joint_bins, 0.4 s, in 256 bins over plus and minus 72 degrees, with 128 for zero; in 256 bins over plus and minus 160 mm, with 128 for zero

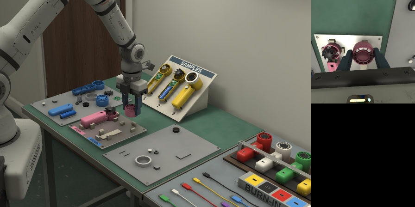R joints 47 44 103 0 32 -5, 426 -391 76, 0 0 -100, -66 -75 0, 50. Torso joints 550. Base. Camera -1230 -451 942, 89 -1 -45, 0 -100 2

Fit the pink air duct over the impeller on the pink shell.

113 125 132 128 126 136 102 128 128 128 128
